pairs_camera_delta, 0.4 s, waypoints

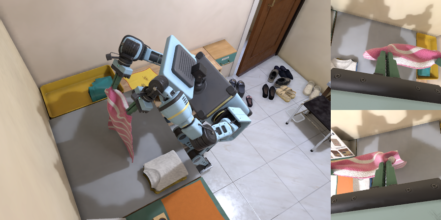R -254 -120 1275, -44 84 32, -60 -54 59, 4. L -165 6 1180, -66 53 53, -35 -84 40, 4. Base. Camera 1754, 4 -60 -80

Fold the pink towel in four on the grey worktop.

R: position x=+0 y=+0 z=+0 rotation rx=-0.1 ry=+0.0 rz=-0.1 grip=-4 | L: position x=+0 y=+0 z=+0 rotation rx=+0.1 ry=+0.0 rz=+0.1 grip=-4 | base forward=-32 left=-59 turn_left=+0.2
